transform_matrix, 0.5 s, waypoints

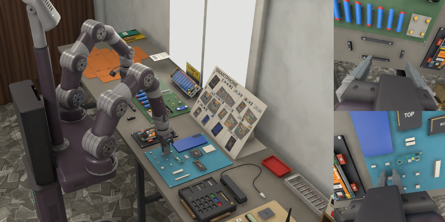R 417 -62 24, 12 0 -99, 1 -100 0, 19. L 407 349 134, 0 0 -100, 0 -100 0, 94. Base. Camera -308 -1447 1354, 38 72 -58, 89 -46 0
right matrix: 0.993 0.013 0.120 0.417 0.012 -1.000 0.003 -0.062 0.120 -0.002 -0.993 0.024; gripper: 0.019
left matrix: 1.000 0.000 -0.002 0.407 0.000 -1.000 0.000 0.349 -0.002 0.000 -1.000 0.134; gripper: 0.094
base: 0.000 0.000 0.000

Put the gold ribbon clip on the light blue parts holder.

right matrix: 0.953 0.014 0.304 0.397 0.012 -1.000 0.008 -0.001 0.304 -0.004 -0.953 0.058
left matrix: 1.000 0.000 -0.002 0.407 0.000 -1.000 0.001 0.349 -0.002 -0.001 -1.000 0.134
